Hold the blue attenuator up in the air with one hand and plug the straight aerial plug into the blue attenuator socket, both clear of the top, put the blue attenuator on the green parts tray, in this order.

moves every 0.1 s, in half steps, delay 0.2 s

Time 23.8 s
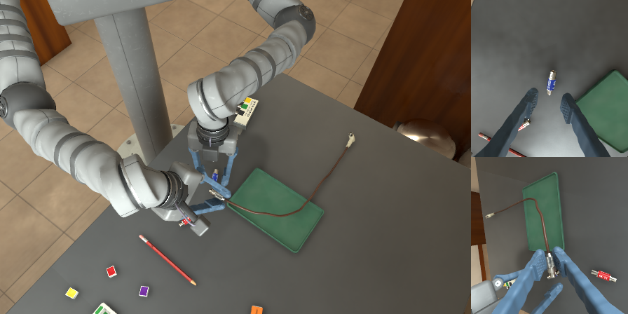C559 R495683334554579529455556430011e397650368 L489700354498599487599500488038e537650431

L499534501499498499500
L500530500
L500522500
L500516500
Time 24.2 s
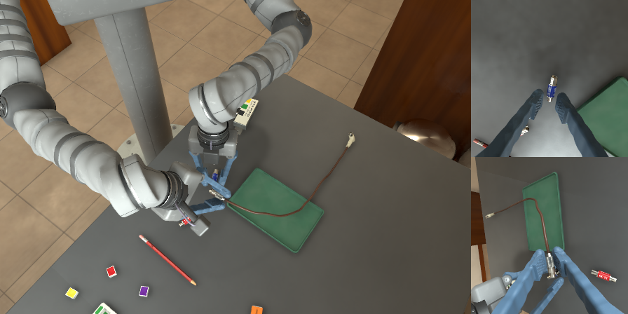C559 R495683334554579529455556430011e397650368 L489705355498599486599501490021e535655433

hold
L500506500
hold
hold
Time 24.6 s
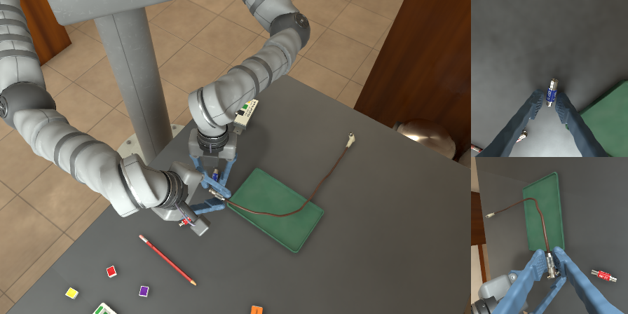C559 R495683334554579529455556430011e397650368 L489707355499599486600500490021e535657433

L500506500500500500490
L500506500500500500490
L500506500500500500490
hold
L500506500500500500491
L500504500500500500493
L500504500500500500494
L500504500500500500494
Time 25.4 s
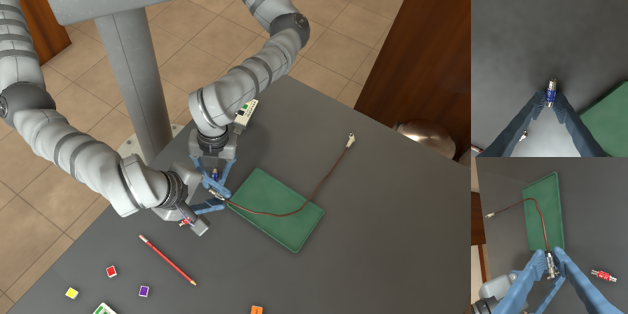C559 R495683334554579529455556430011e397650368 L489707355499599486600500490013e535657433

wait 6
R503500500500502500500 L500480500497508500500
R506500500 L500454500496516499500
R510500502501504499500 L500428500489528497500
R513498502503506500500 L501418499487538496500
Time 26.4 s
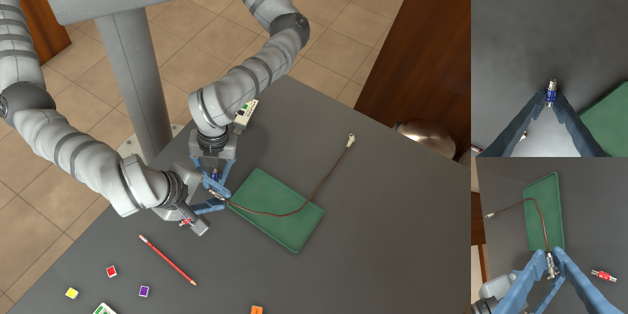C559 R495683334554579529455556430011e397650368 L489707355499599486599500490012e535657433

R514498500503508500500 L503430500484544496500
R516498502503508500500 L503444500482548496500
R514498500501508499500 L504462501482548496500
R516500502503508497500 L504470501482548496500
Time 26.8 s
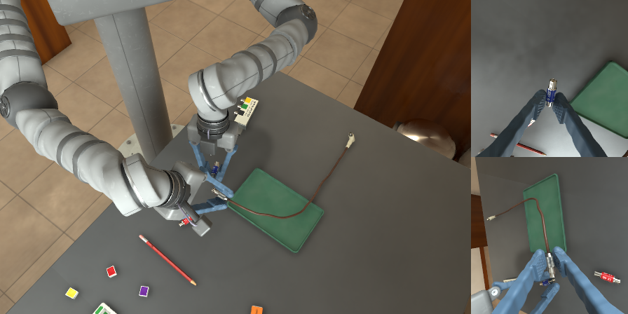C559 R497683335555579528453557432011e398650368 L489697355498598480596497473012e539651434

R516500502 L506478500482548496500
R516498502504506499500 L504482501482550496500
R517498500503508500500 L506484503482550496500
R517498500503508500500 L506486503482550496500
